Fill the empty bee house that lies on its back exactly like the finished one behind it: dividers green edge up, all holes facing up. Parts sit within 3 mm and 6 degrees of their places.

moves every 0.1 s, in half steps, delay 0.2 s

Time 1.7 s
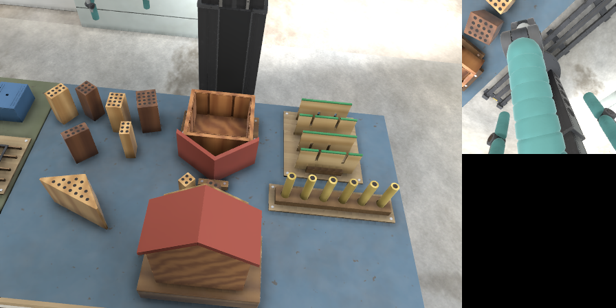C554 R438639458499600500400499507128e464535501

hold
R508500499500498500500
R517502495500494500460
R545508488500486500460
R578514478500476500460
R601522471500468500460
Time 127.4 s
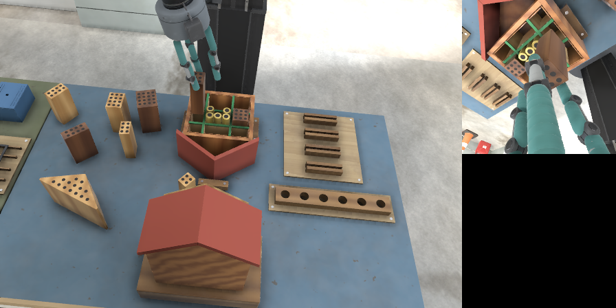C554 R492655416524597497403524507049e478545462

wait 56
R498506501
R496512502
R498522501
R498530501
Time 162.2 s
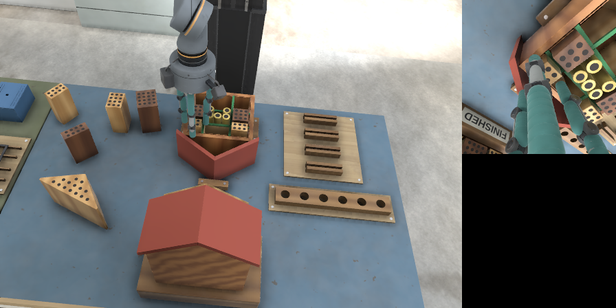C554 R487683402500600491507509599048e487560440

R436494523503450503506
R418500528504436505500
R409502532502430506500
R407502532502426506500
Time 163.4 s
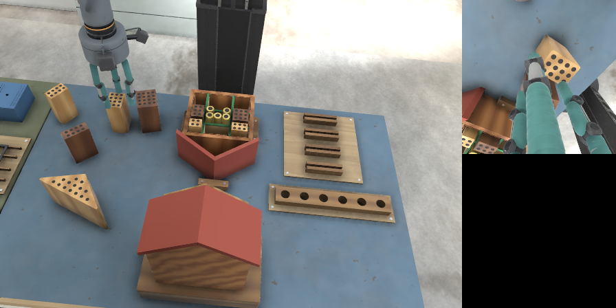C554 R434681420501600496402502522054e452561456

R407504532503426503500
R405504533502426504500
R407504532501426502500
R413502530501430502500
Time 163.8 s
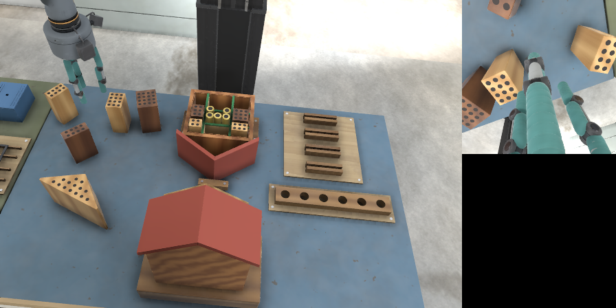C554 R413682427500600498406500466054e440566462

R424502525501440502500
R447502518501458502500
R473500509501478502500
R490500502501492502500
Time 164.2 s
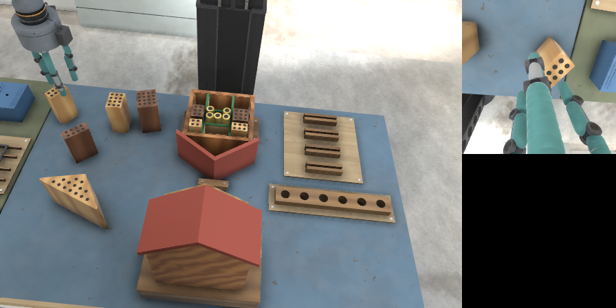C554 R395682433501600499433500426054e429573467

R497500499501498502500
hold
hold
R501506502
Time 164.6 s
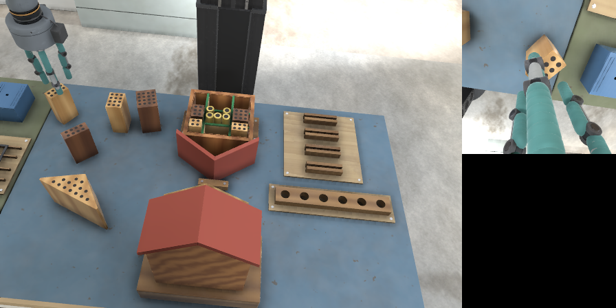C554 R393682434500600500438500421054e427575468

R501514502501500502500
R500524500
R500528500
R500526500
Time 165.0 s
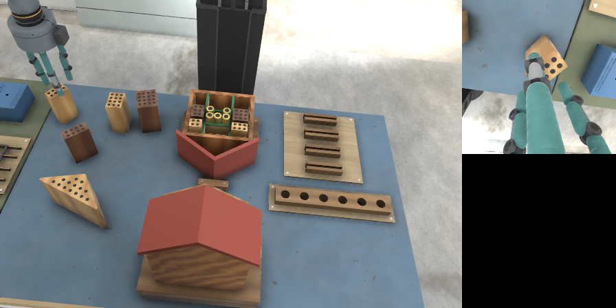C554 R393684434499600500438500421054e427575468

R500518500500502500475
R500510500
hold
hold
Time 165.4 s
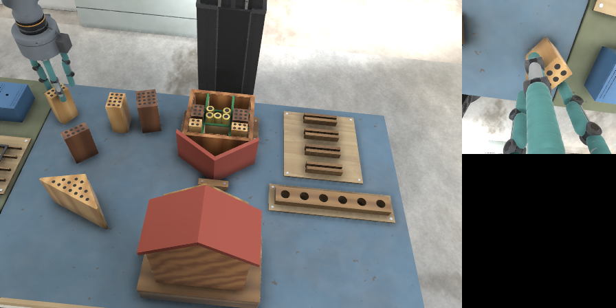C554 R393689434499600501438500422052e426579466

R498500501
hold
hold
hold
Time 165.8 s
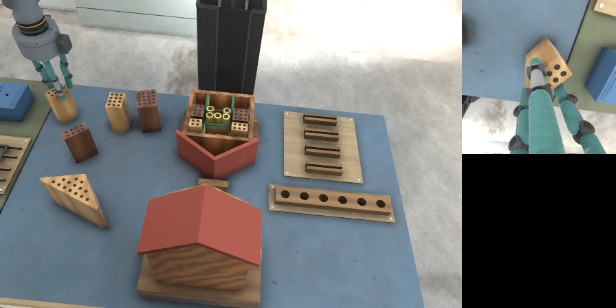C554 R393690434499600500438500422039e426579466

R500500500
hold
hold
hold
hold
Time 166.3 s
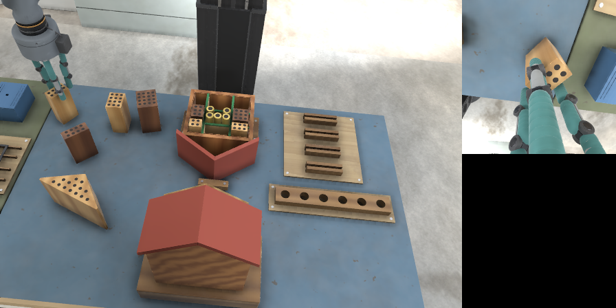C554 R393690434499600500437500422038e426579466

R500486500
R502468499
R513438499500496500500
R528414499500494500500e531438522
R561400500500490500500
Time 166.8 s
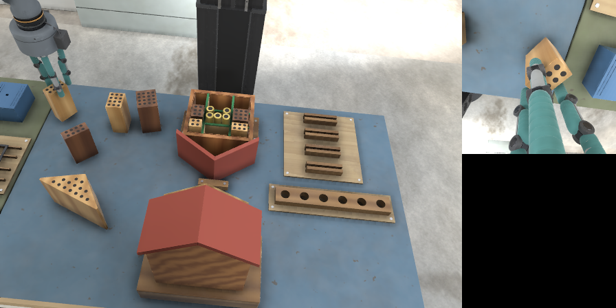C554 R393685434499600500438500422038e427577467

R595402499502484499500
R614420498502480499500
R622440496503478497500
R622468496503478497500
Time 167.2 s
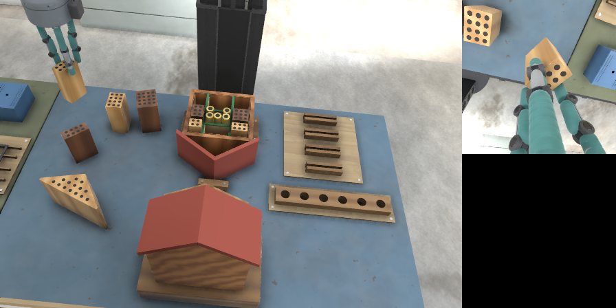C554 R409664434497600499446498416038e438559472

R620492497503478497500
R620500497501480497500
R623500498501480497500
R621500499501478497500
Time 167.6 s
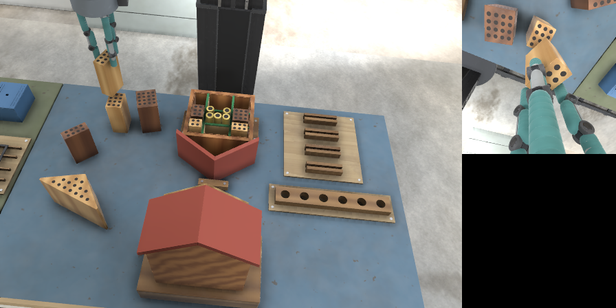C554 R435658434498600500461499408038e454548475

R619500500501478497500
R618500498501480497500e556492498
R618500496501480497500
R615500500501478497500
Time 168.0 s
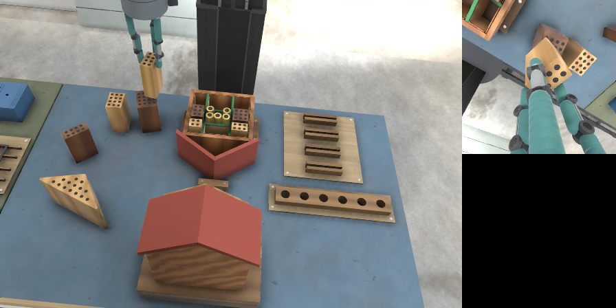C554 R462658434498600499476499403038e468543475

R606500499501480497500
R575500499501488497500
R540500498501494497500
R515500500
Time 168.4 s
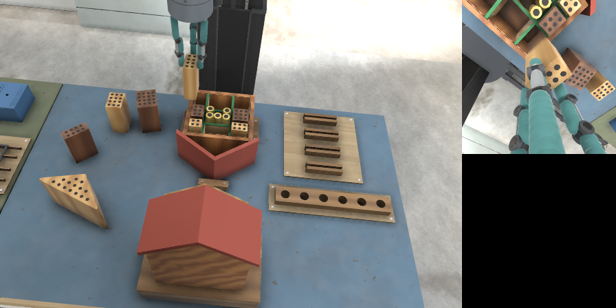C554 R486658434499600500491500400038e481541474

hold
hold
hold
hold
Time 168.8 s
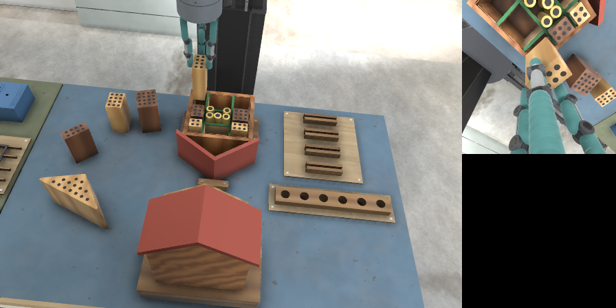C554 R490658434500600500492500400038e483541473

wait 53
R499504498
R501510497
R501520497
R500528500
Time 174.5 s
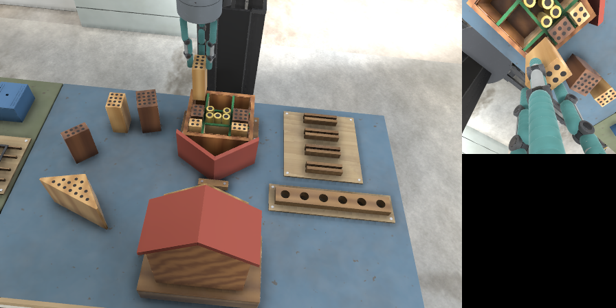C554 R490659434500600500492500400038e483542473

R500538500
R498548501498500501500
R498556501
R500558500
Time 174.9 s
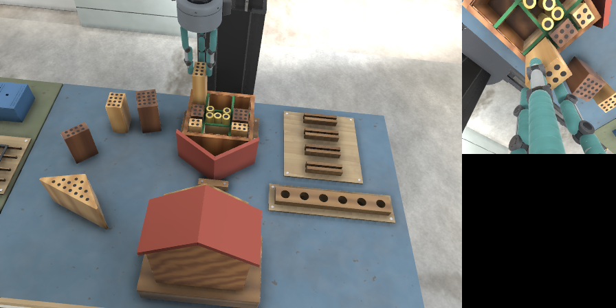C554 R490665433500600500492500400038e484545468

R500558500
R498556501
R498548501
R498536501
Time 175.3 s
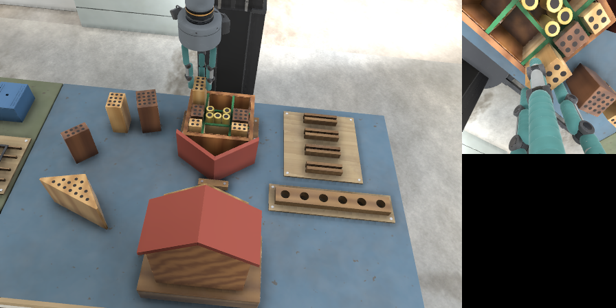C554 R490678433500600500493500400038e485552459

R499524498
R497514499500500500510
R498506501500500500509
R500502500
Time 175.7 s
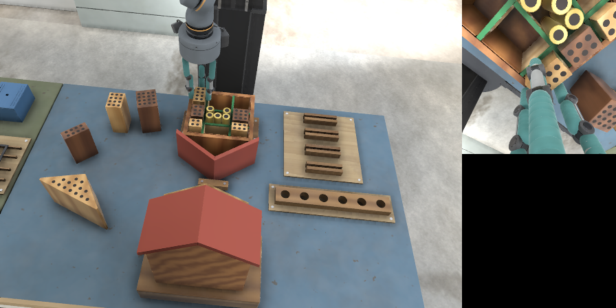C554 R490687433500600500492500400038e486558454

hold
hold
hold
hold
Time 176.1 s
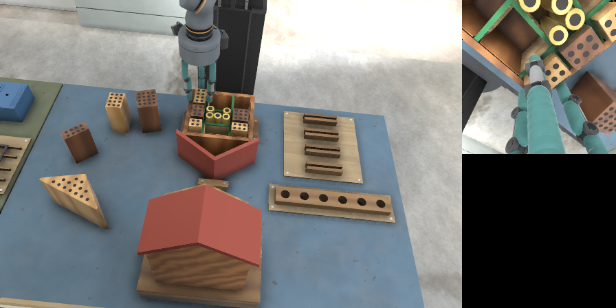C554 R490688433500600500492500400047e486559453

hold
R500486500
R498470501
R487462501
R471464499
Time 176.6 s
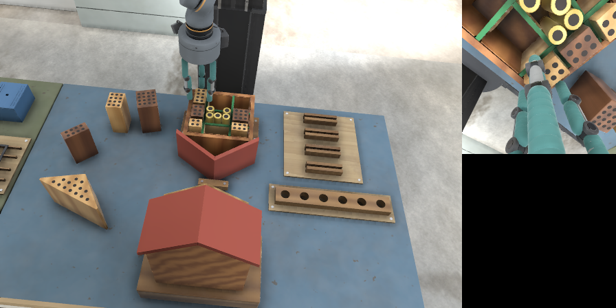C554 R490686433500600500493500400047e486558454

R438480496500498500500
R404496495500498500518
R387506493500498500500
R380508494
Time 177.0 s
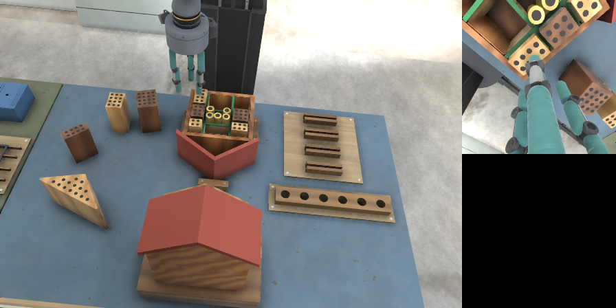C554 R480680433500600500493500400047e480553459

R380508494501498502500
R380508494
R385508494499498503500
R394506495
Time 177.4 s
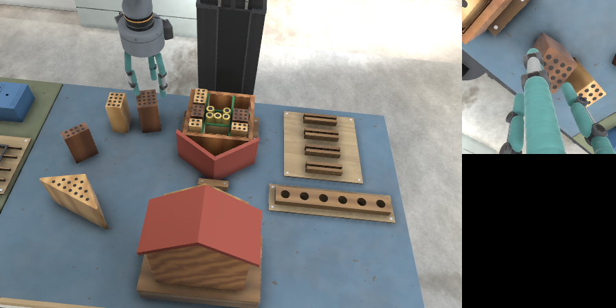C554 R453681431500600500495500400065e463557460

R426504494499498503500
R459502495
R484500498
hold
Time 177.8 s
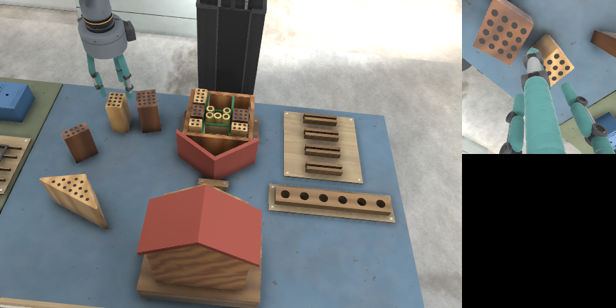C554 R433683430500600500496500400065e449562461

hold
R500506500
R501514497
R501524497e496518495
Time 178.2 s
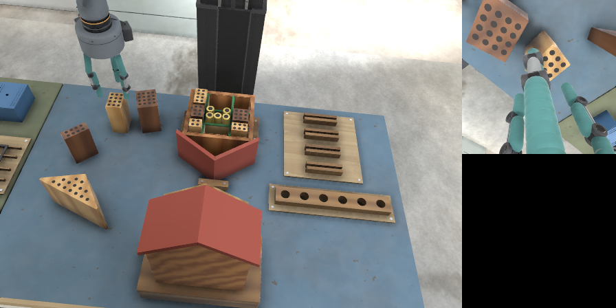C554 R432683429499600500496500400065e448562462

R500530500e494524496
R500524500
R500516500500500500475
R502510499
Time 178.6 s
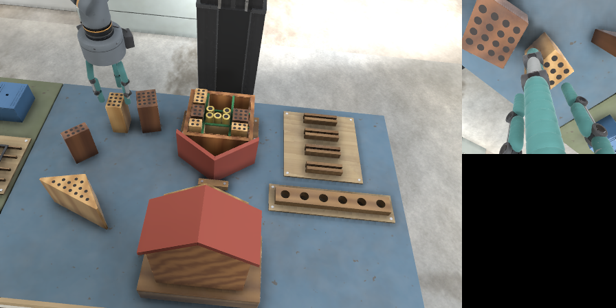C554 R432688429499600500496500400065e447566460

R500506500
hold
hold
hold
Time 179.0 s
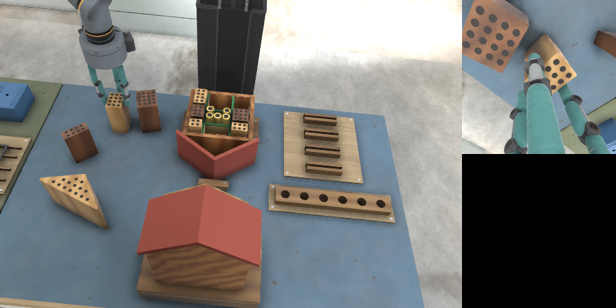C554 R432690429499600500496500400051e447568459

hold
hold
hold
hold
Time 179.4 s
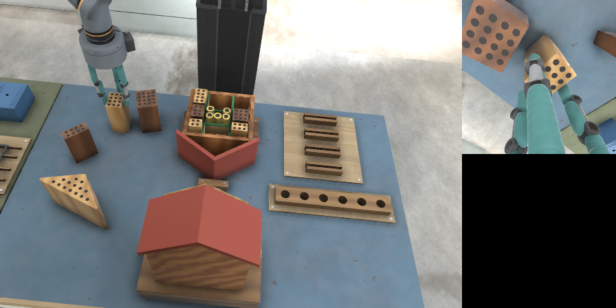C554 R432690429499600500496500400050e447568459

R498502501
hold
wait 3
R498488501
R498472501
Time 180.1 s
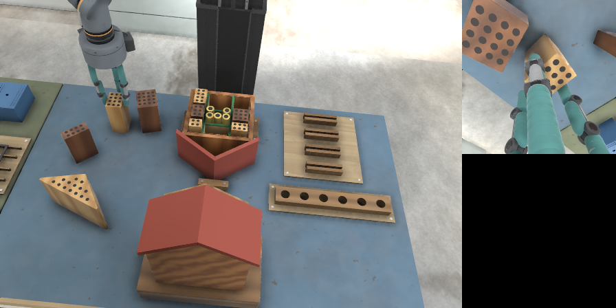C554 R432690429499600500496500400050e447568459

R500442500
R502418499
R504406498
R511406500
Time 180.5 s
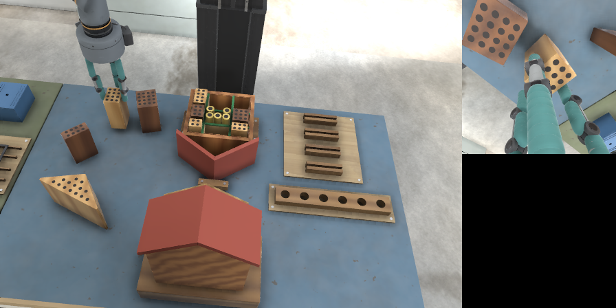C554 R432683429499600500496500400050e448563462

R535416501
R565434501
R593462500500502500500
R611486501
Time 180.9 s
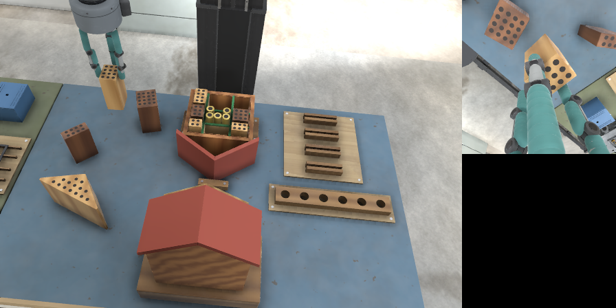C554 R435663430499600499496499400050e454551470

R616498501
R616500501
R614500504501502497500
R614498504
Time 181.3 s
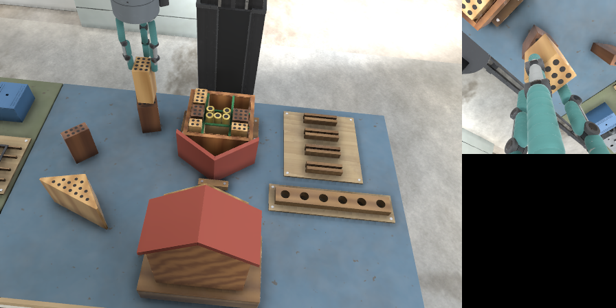C554 R458658430498600499495499400050e468544473

R614498502
R616500501
R614502502502502499500
R614500502e557504491
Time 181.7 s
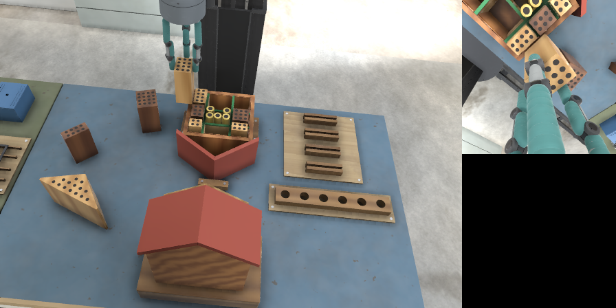C554 R483658431499600499494499400050e481541472

R609500502
R597500505
R568500502498502496500
R539500499
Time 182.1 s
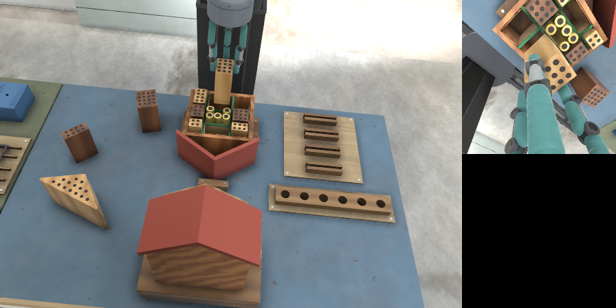C554 R509658432498600500493500400050e495542469

R513498501
hold
hold
hold
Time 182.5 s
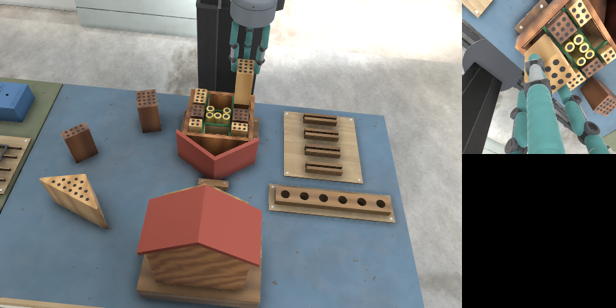C554 R519658432499600499492499400050e500542469

hold
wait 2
R501498497
hold
hold
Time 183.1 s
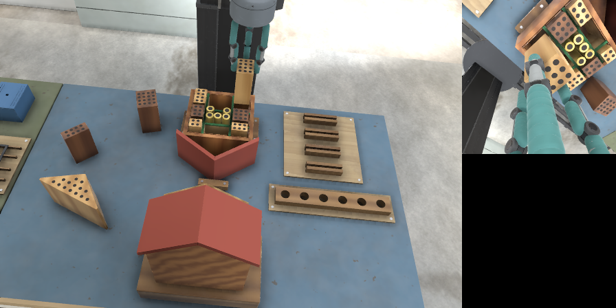C554 R519658432500600499492499400050e500542469

hold
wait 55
R500506500
R500512500
R500522500
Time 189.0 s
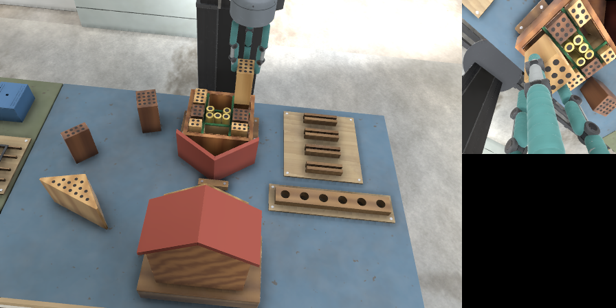C554 R519658432500600499492499400050e500542469

R500530500
R500540500
R498550501
R498554501
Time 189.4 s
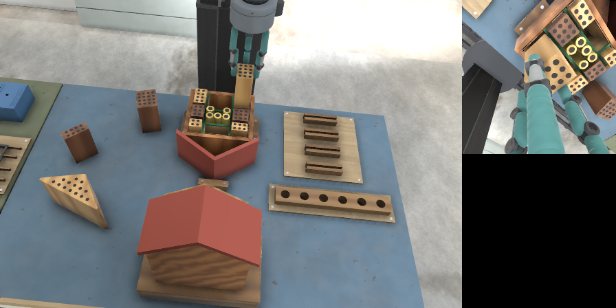C554 R519663432500600499492499400050e502544466

R500556500500500500500
R500558500
R500556500
R498546501
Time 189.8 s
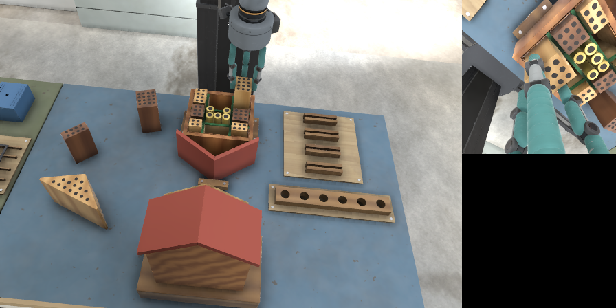C554 R519675432500600500493500400050e505551459

R498536501
R498524501
R498514501501500502510
R498506501501500502509
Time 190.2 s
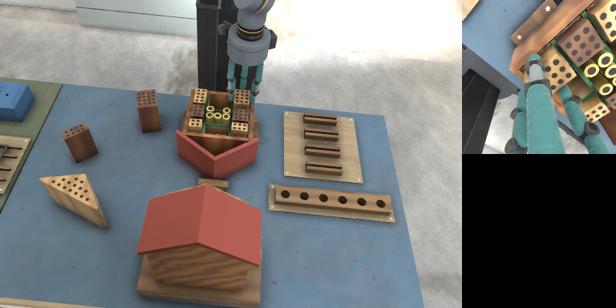C554 R519686432500600500493500400050e508558453

R500502500
hold
hold
hold
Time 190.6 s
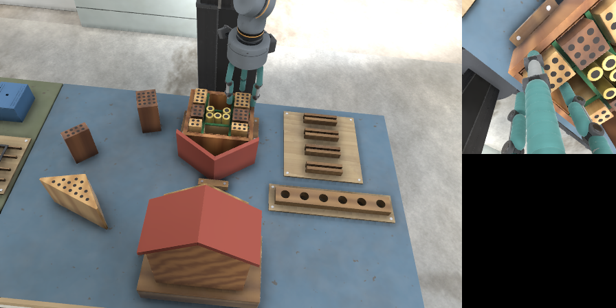C554 R519688432499600500493500400059e509560452

hold
R500486500
R499468498
R494458496504494500500
R488456492512486502500
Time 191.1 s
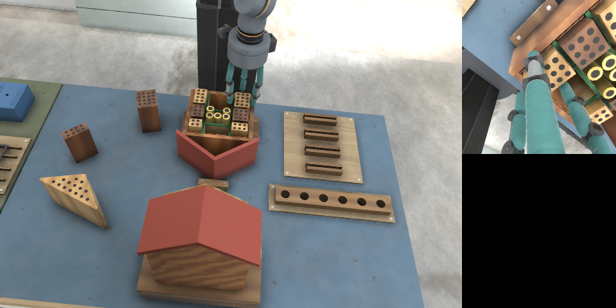C554 R519687432499600500493500400059e509559452

R477474481525472503500
R468494475533462501520
R471504477529468501500
R482504488517480499500
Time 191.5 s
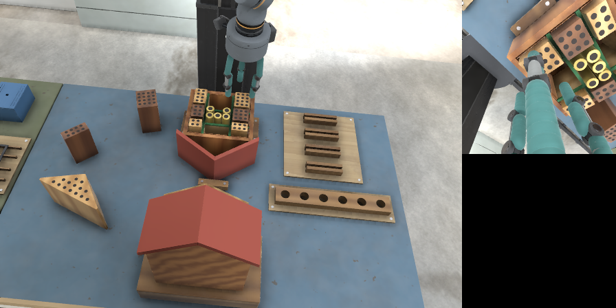C554 R516678430497600509504509400059e506555452

R492502497509490501500
hold
hold
hold
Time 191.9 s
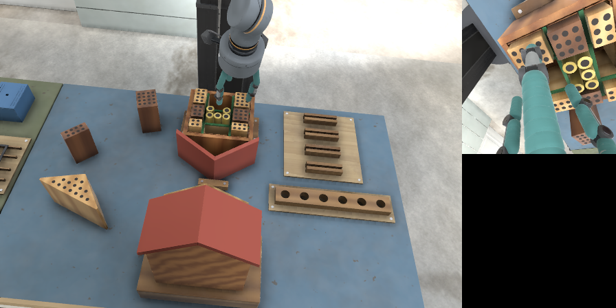C554 R511679427494597524521524405079e505561443

hold
hold
hold
hold
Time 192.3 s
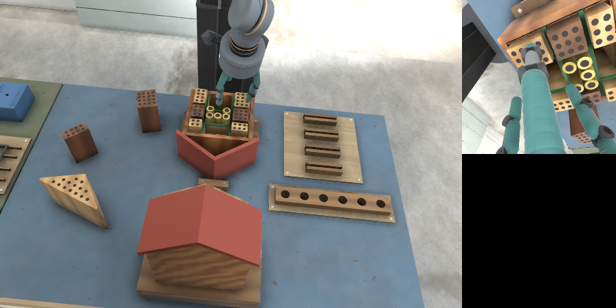C554 R512679427494597524521524405079e505561443

B499493500
B499481500
B500468500
B500456500
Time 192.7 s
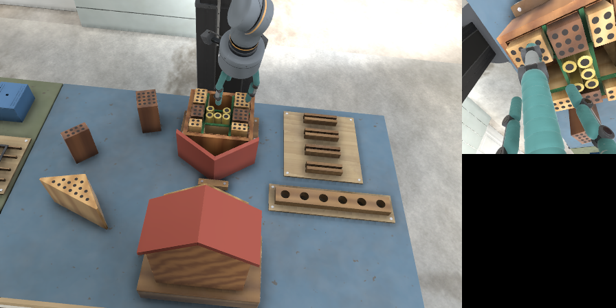C554 R510679427494597524521524405079e504561443

B500447500
B500441500
B500439500
B500440500
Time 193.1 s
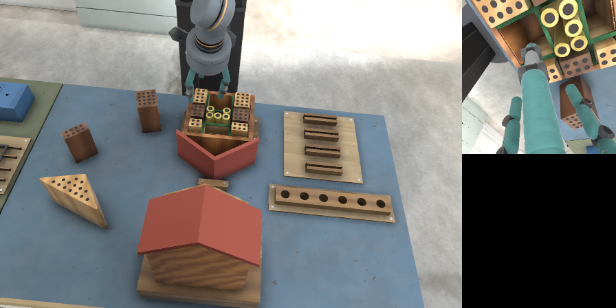C554 R489679428494597523521524405079e486561445

B499443500
B499450500
B500460500
B500472500
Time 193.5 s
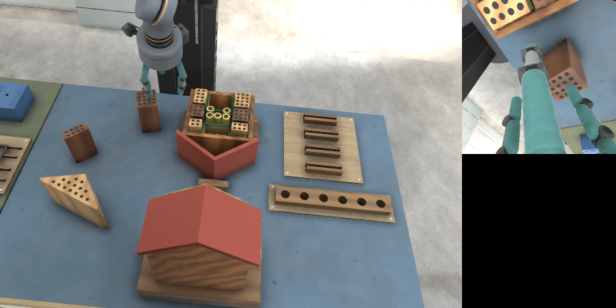C554 R463679431494597523521524405079e459561447

B500485500
hold
hold
hold
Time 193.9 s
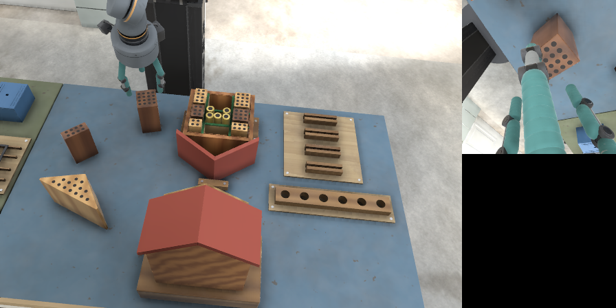C554 R452679432494597523521524405079e446561448

hold
hold
hold
hold
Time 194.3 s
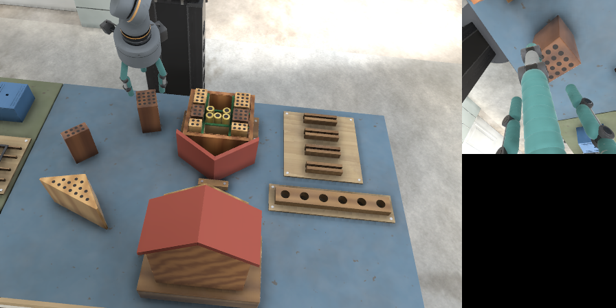C554 R453679432494597523521524405079e446561448

R498508501
R496518502
R496528502
R497532499
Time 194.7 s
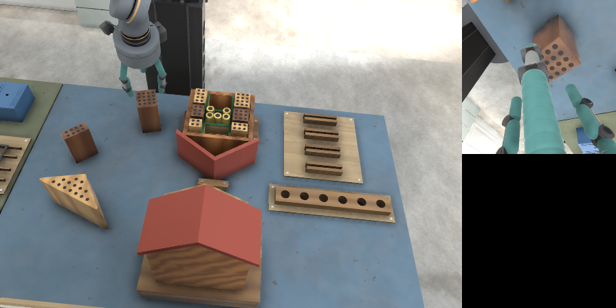C554 R452680432494597523521524405079e446561448

R500528500
R500520500497500499475
R500510500
R498504501
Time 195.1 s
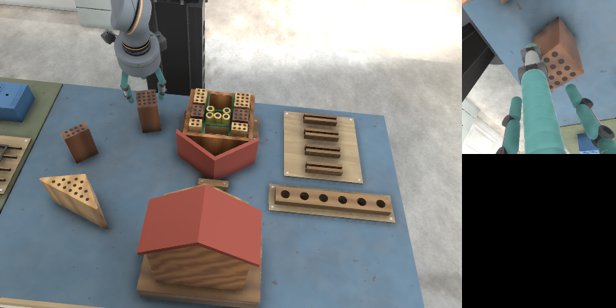C554 R452687432494597524521524405079e447565445

R500502500
hold
hold
hold
